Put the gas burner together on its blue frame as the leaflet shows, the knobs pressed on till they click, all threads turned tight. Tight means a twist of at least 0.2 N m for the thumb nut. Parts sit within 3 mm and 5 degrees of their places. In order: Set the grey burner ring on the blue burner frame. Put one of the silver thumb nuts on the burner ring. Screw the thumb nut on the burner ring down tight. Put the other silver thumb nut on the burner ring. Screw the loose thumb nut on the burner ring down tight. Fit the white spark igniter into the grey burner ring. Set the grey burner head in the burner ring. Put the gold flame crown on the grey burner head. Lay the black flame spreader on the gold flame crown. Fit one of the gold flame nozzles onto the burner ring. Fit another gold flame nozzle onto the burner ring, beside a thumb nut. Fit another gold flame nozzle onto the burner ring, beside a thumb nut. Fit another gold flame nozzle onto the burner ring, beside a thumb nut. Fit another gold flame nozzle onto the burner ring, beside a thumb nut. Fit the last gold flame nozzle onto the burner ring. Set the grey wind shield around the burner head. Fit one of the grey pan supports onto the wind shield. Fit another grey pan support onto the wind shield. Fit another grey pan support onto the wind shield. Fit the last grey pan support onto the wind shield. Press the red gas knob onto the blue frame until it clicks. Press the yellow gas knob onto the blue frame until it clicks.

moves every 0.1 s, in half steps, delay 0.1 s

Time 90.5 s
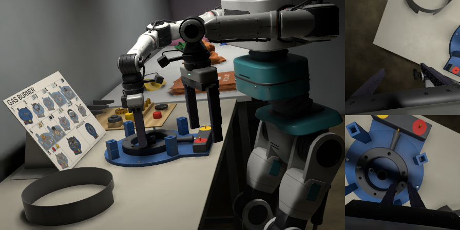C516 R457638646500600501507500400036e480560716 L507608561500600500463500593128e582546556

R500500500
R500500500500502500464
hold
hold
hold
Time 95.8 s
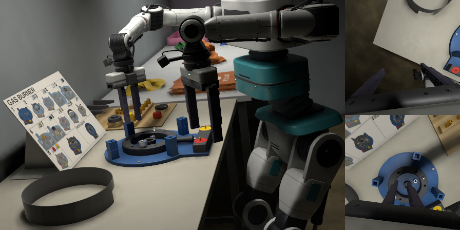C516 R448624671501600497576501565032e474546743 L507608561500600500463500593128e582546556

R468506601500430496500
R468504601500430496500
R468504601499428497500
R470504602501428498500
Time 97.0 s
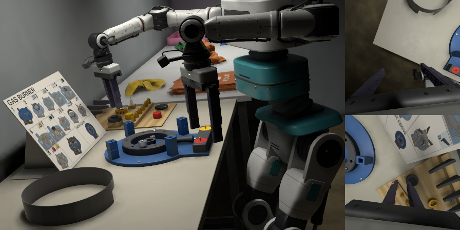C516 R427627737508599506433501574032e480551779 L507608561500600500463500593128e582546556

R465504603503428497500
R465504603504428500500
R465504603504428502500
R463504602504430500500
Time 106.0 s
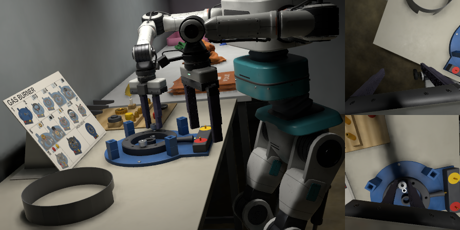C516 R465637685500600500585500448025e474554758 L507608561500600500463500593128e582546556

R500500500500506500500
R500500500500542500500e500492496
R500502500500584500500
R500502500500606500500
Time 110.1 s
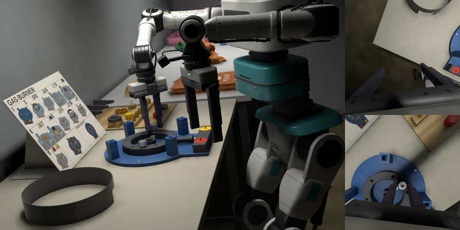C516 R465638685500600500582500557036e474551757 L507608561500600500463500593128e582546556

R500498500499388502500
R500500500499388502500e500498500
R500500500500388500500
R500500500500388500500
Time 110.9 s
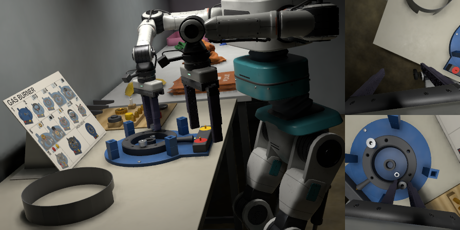C516 R465638685500600500435500576036e474553757 L507608561500600500463500593128e582546556

R500498500500388500500
R500498500500388500500
R500500500500388500500
R500500500500388500500
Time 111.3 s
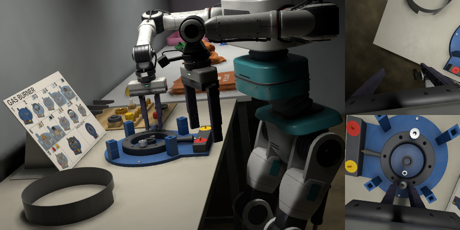C516 R465638685500600500400500502036e474553758 L507608561500600500463500593128e582546556

R500500500500390500500e500498500
R500500500500390500500
R500500500500388500500
R500500500500388500500
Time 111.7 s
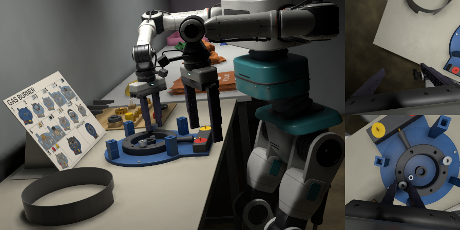C516 R465638685500600500431500428036e474553758 L507608561500600500463500593128e582546556

R500500500500388500500
R500500500500388500500
R500500500500388500500e500496496
R500500500500388500500
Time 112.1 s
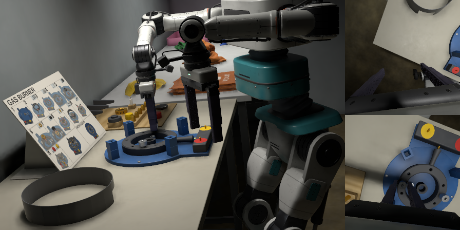C516 R465638685500600500508500400036e474554758 L507608561500600500463500593128e582546556

R500498500500388500500
R499500502500394500500
R500500500502432501500
R500500500502474501500
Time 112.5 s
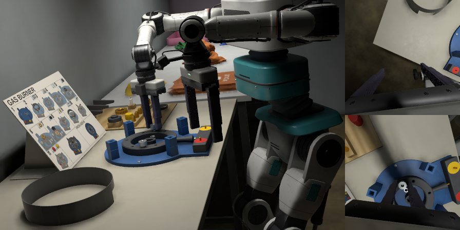C516 R465638685501600500579499438036e474554758 L507608561500600500463500593128e582546556

hold
R500500500499500502464
hold
hold
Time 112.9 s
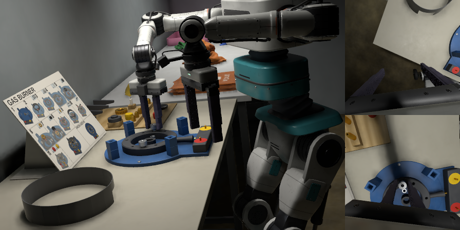C516 R465638685500600501585500448036e474554758 L507608561500600500463500593128e582546556

hold
hold
hold
R500500500500506500500
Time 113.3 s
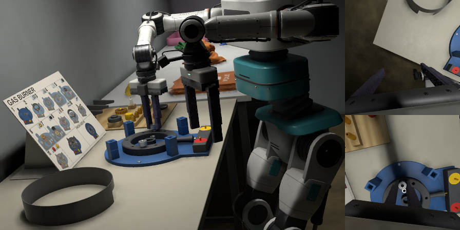C516 R465638685500600500585501448025e474554758 L507608561500600500463500593128e582546556

R500500500498542499500
R500500500498584499500e500496500
R500500500500606500500
R500500500501612498500
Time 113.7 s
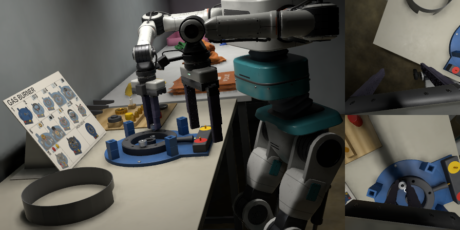C516 R465638685500600500565500424025e474554758 L507608561500600500463500593128e582546556

R500500500498612499500
R500500500498612499500e501494503
R499500502500612500500
R499500502500612500500
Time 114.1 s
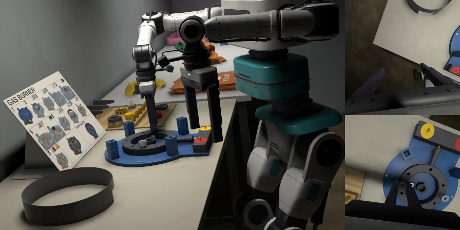C516 R465638685500600500487500401025e474553758 L507608561500600500463500593128e582546556

R499500502500612500500
R499500502500612500500
R499500502500612500500e501494503
R499500502500612500500
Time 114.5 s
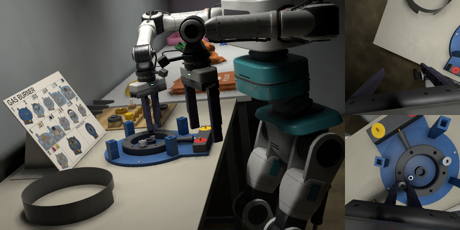C516 R465638685500600500418500443025e474553758 L507608561500600500463500593128e582546556

R499500502500612500500
R501500503500612500500
R501500503500612500500
R501500503500612500500e500494500
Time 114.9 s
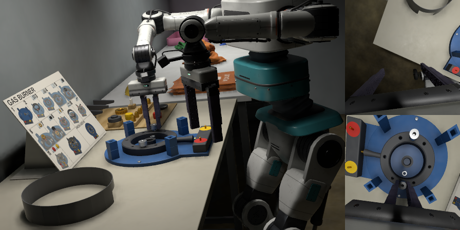C516 R465638685500600500403500523025e474553757 L507608561500600500463500593128e582546556

R501500503500612500500
R501500503500610500500
R501500503500610500500
R502500501500612500500e500496500
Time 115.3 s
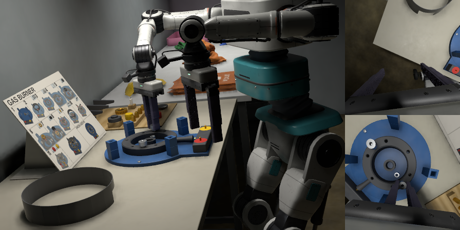C516 R465638685499600500452500588025e474552757 L507608561500600500463500593128e582546556

R502500501500612500500
R502500501498612499500
R502500501498612499500e501492498
R502500501500612500500
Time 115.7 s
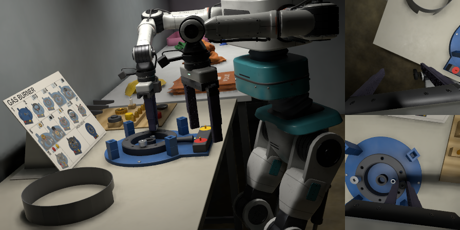C516 R465638685500600500533500594025e474552757 L507608561500600500463500593128e582546556

R502500501500612500500
R502500501500606500500
R502500501500570500500
hold
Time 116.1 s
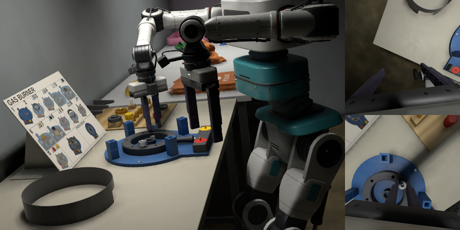C516 R465638685500600500592500540025e474550757 L507608561500600500463500593128e582546556

R500500500500504500500
hold
R500500500500500500511
hold
hold
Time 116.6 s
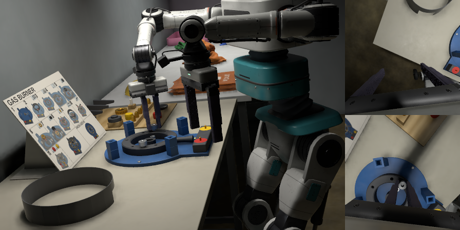C516 R465638685500600500596500529025e474550757 L507608561500600500463500593128e582546556

hold
R500500500500494500500
R500500500500458500500
R500500500500416500500
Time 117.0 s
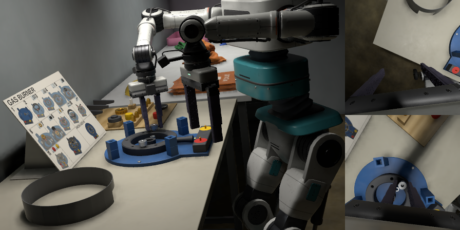C516 R465638685500600500594500534036e474550757 L507608561500600500463500593128e582546556

R500500500500394500500
R500500500500388500500e500500500
R500500500500388500500
R500500500500388500500
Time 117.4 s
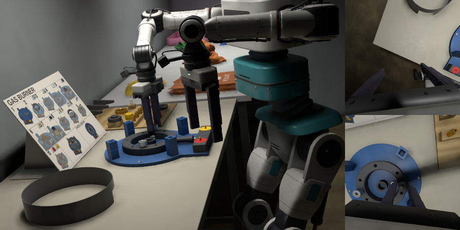C516 R465638685500600500543500590036e474551757 L507608561500600500463500593128e582546556

R500500500500388500500
R500500500500388500500
R500500500500388500500e500500500
R498500499500390500500
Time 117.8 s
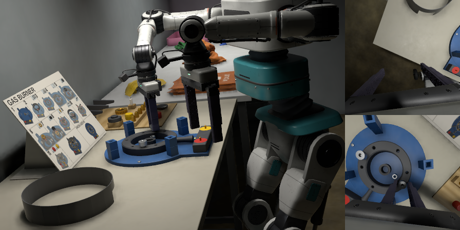C516 R465638685500600500461500592036e474552757 L507608561500600500463500593128e582546556

R498500499500390500500
R500500500500388500500
R500500500498388499500e501496503
R500500500500388500500
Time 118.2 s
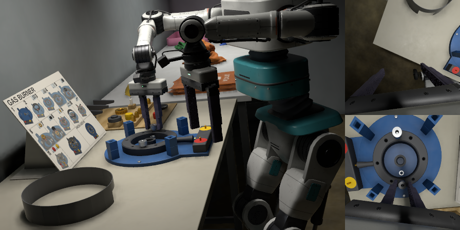C516 R465638685500600500406500533036e474553757 L507608561500600500463500593128e582546556

R500498500500388500500
R502500501500388500500
R500500500500390500500
R500500500500390500500
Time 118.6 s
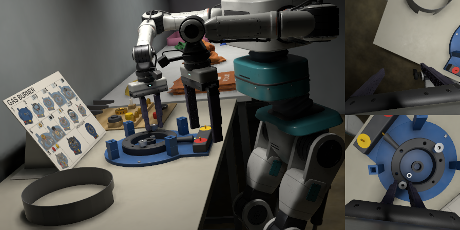C516 R465638685500600500412500452036e474553758 L507608561500600500463500593128e582546556

R500500500500388500500
R500500500500388500500e500496500
R500500500500388500500
R500500500500388500500
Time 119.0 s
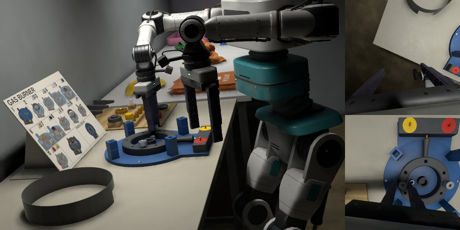C516 R465638685500600500477500403036e474553758 L507608561500600500464500593128e582546556

R500502500500388500500
R500500500502388501500
R500500500502390501500
R500500500500394500500e500498500
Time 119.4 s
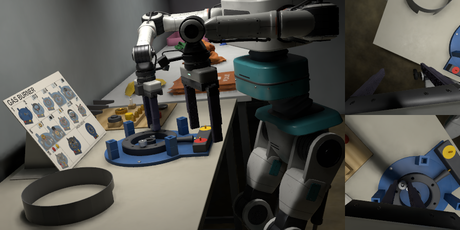C516 R465638685500600500557500418036e474554758 L507608561500600500463500593128e582546556

R500500500500430500500
R500500500500474500500
R500500500500496500500
R498500499500500500464
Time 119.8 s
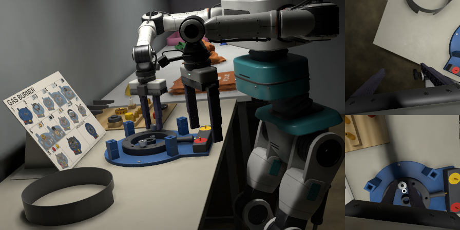C516 R465638685500600500585500448036e474554757 L507608561500600500463500593128e582546556

hold
R500500500
hold
hold
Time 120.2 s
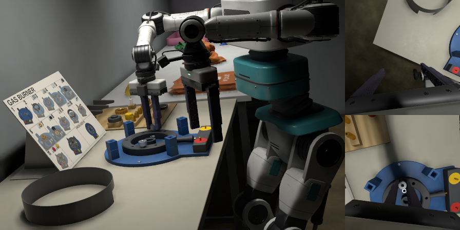C516 R465638685500600500585500448025e474554757 L507608561500600500463500593128e582546556

hold
R500500500500506500500
R500500500500542500500
R500500500500584500500
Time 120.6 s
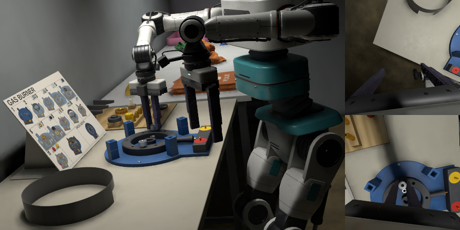C516 R465638685500600500582500443025e474554757 L507608561500600500463500593128e582546556

R500500500500606500500
R500500500500612500500e501492503
R500500500500612500500
R500500500500612500500
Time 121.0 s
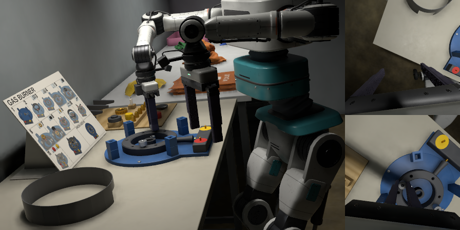C516 R465638685500600500518500402025e474554757 L507608561500600500463500593128e582546556

R500500500500612500500
R500500500500612500500
R500500500500612500500
R500500500500612500500e500494500
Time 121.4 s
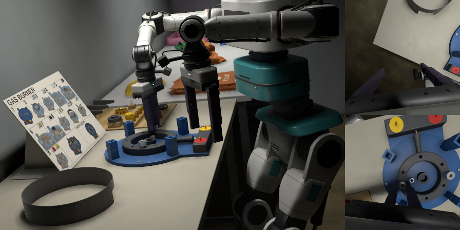C516 R465638685500600500439500421025e474554758 L507608561500600500463500593128e582546556

R500500500500612500500
R500500500500612500500
R500500500500612500500
R500500500500610500500e501494503
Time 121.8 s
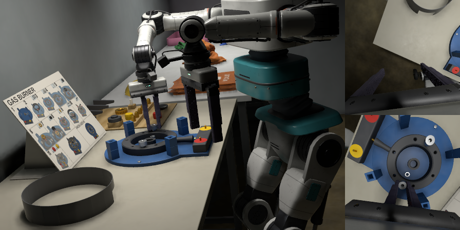C516 R465638685500600500400500492025e474553757 L507608561500600500463500593128e582546556

R500500500500610500500
R500500500500612500500
R500500500500612500500
R500500500500612500500
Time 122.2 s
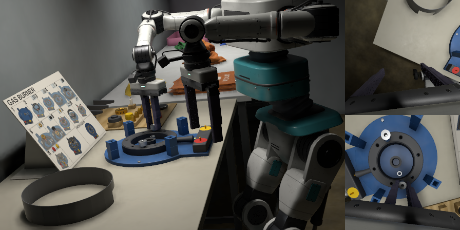C516 R465638685500600500427500569025e474553757 L507608561500600500463500593128e582547556

R500500500500612500500e500494500
R500500500500612500500
R500500500500612500500
R500500500500612500500
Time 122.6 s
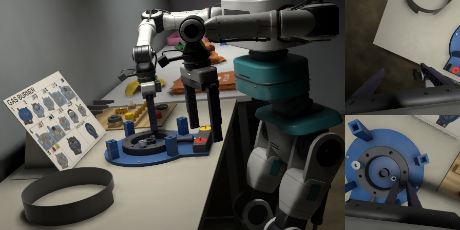C516 R465638685500600500502500600025e474552757 L507608561500600500463500593128e582546556

R500500500500612500500e501492503
R500500500500612500500
R500500500500612500500
R500500500500606500500
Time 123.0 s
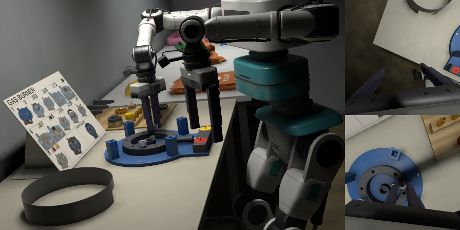C516 R465638685500600500576500565025e474551757 L507608561500600500463500593128e582546556

R500500500500570500500
hold
hold
R500500500500500500500
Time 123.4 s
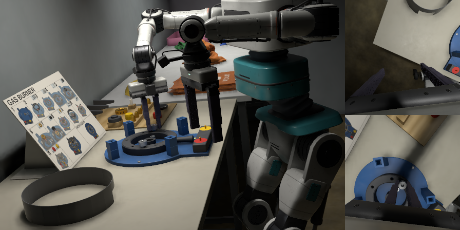C516 R465638685500600500596500529025e474551757 L507608561500600500463500593128e582546556

R500500500500500500511
hold
hold
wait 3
R500500500500496500500
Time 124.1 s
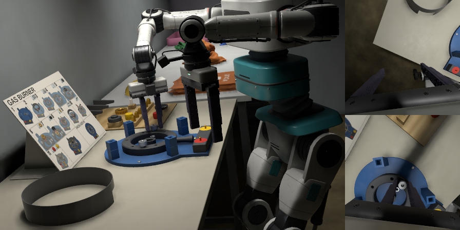C516 R465638685500600500596500529036e474551757 L507608561500600500463500593128e582546556

R500500500500458500500
R500500500500414500500e500500504
R500500500500394500500
R500500500500390500500
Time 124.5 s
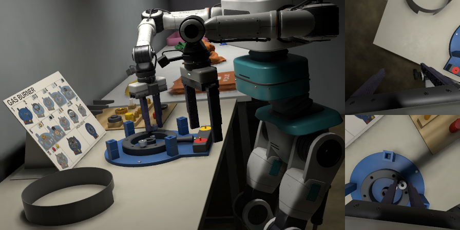C516 R465638685500600500576500565036e474551757 L507608561500600500463500593128e582546556

R500500500500388500500
R499500502500388500500e501496503
R499500502500388500500
R500500500500388500500
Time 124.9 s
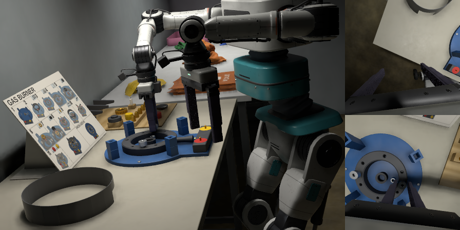C516 R465638685500600500502500600036e474552757 L507608561500600500463500593128e582546556

R501500498500388500500
R500500500500388500500
R500500500500388500500
R500500500500390500500e500498500
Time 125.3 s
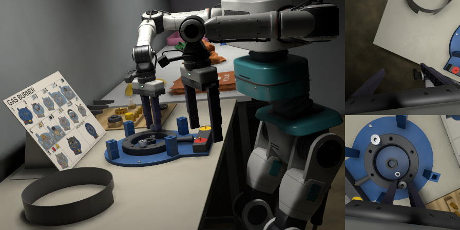C516 R465638685500600500427500568036e474553757 L507608561500600500463500593128e582546556

R500500500500390500500
R500500500498388499500
R500502500500388500500
R500500500500388500500
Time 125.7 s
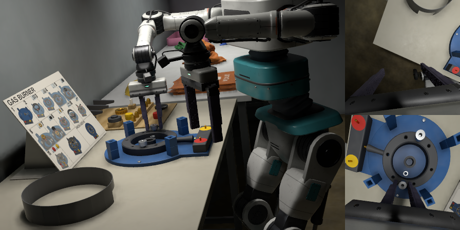C516 R465638685500600500400500492036e474553758 L507608561500600500463500593128e582546556

R500500500500388500500e500500500
R500500500500390500500
R500500500500390500500
R500500500500388500500
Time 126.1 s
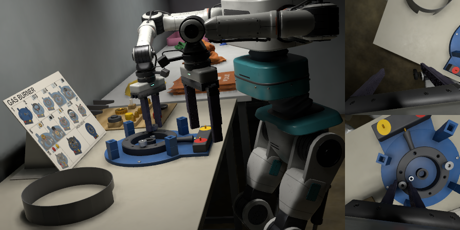C516 R465638685500600500439500421036e474553758 L507608561500600500463500593128e582546556

R499500502500388500500e500496496
R500500500500388500500
R500500500500388500500
R500500500500388500500
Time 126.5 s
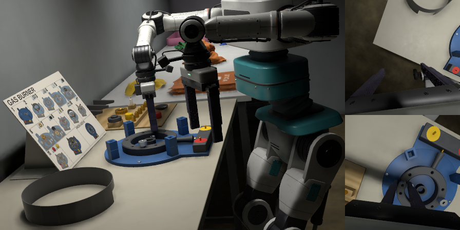C516 R465638685500600500518500402036e474553758 L507608561500600500463500593128e582546556

R500500500502388501500
R500500500502394501500
R500500500500430500500
hold
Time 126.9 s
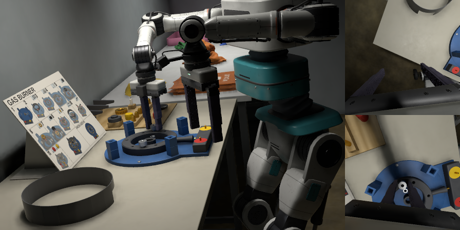C516 R465638685500600501583500444036e474554757 L507608561500600500463500593128e582546556

hold
R500500500500500500464
hold
hold
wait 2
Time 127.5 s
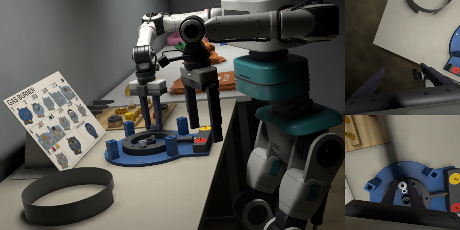C516 R465638685500600500585500448027e474555758 L507608561500600500463500593128e582546556

hold
R500500500500506500500
R500500500500542500500e500492496
R500500500500584500500
